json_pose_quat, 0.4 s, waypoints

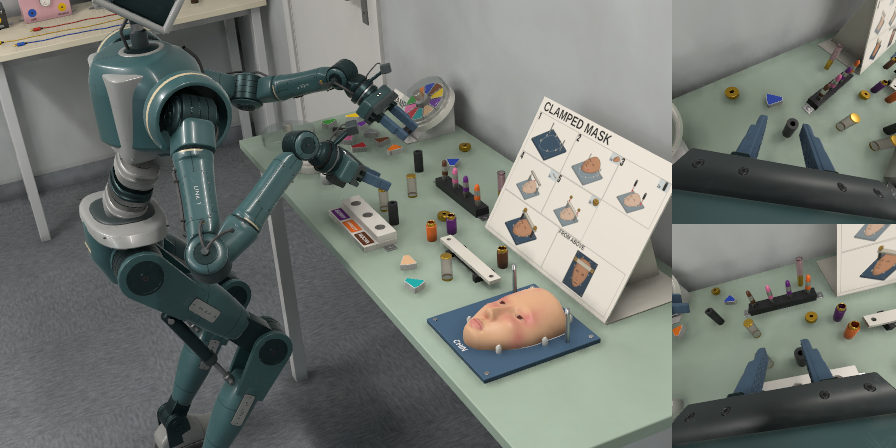R 391 -387 102, 79 -6 -61, -8 -100 0, 46. L 583 -178 95, 45 -65 -62, -82 -57 -1, 46. Base. Camera -453 -2090 1024, 35 81 -47, 89 -44 -11
{"right": {"position": [0.391, -0.387, 0.102], "rotation": [0.018, 0.895, -0.035, 0.444], "gripper": 0.046}, "left": {"position": [0.583, -0.178, 0.095], "rotation": [0.201, 0.796, -0.418, 0.390], "gripper": 0.046}, "base": [0.000, 0.000, 0.000]}

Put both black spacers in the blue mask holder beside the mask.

{"right": {"position": [0.402, -0.409, 0.048]}, "left": {"position": [0.583, -0.216, 0.043]}}
